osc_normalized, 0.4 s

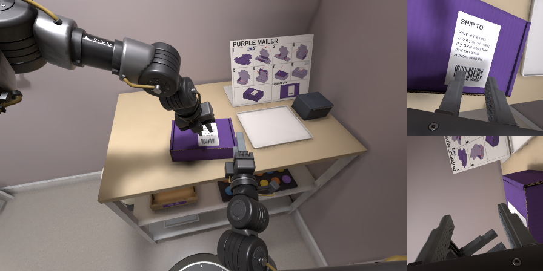R 457 -134 990, 100 -9 0, 0 -1 -100, 60. L 537 -37 970, 25 -34 -91, 0 -94 35, 28. Base. Head -4 49. Camera 128 -6 1409, 66 -4 -75, -7 -100 0

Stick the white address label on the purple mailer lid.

[0.000, 0.000, 0.000, 0.000, 0.000, 0.000, -0.09, -0.102, 0.468, 0.214, -0.003, -0.008, 0.003, -0.01, 0.000, 0.000, 0.000, 0.000, 0.000]
